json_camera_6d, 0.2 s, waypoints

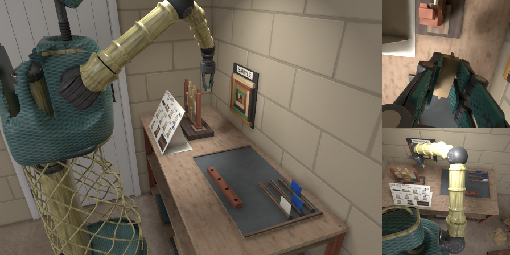R 100 -248 1636, 2 90 44, 99 -8 12, 21. Base. Camera 1670, -2 -90 -44
{"arm": {"position": [0.100, -0.248, 1.636], "rotation": [-0.141, -0.436, 0.889, 0.990, -0.084, 0.116], "gripper": 0.021}, "base": [0.000, 0.000, 0.000]}

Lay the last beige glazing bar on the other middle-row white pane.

{"arm": {"position": [0.072, -0.277, 1.668], "rotation": [-0.210, -0.437, 0.875, 0.977, -0.111, 0.180], "gripper": 0.000}, "base": [0.000, 0.000, 0.000]}
